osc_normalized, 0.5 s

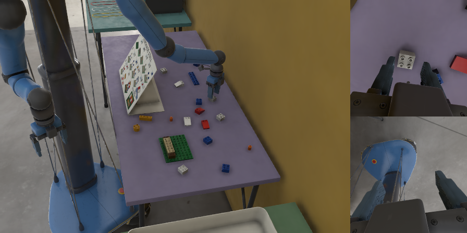R 229 -230 994, 0 0 -100, 0 -100 0, 94. L 222 680 810, 1 0 -100, 13 -99 0, 49. Base. Camera 1223 -549 1969, -55 53 -65, 66 75 4

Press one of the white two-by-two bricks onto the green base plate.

[0.000, 0.000, 0.000, 0.000, 0.000, 0.000, -1.00, -0.024, 0.019, -0.171, -0.001, 0.000, -0.031, -0.04, 0.000, 0.000, 0.000]
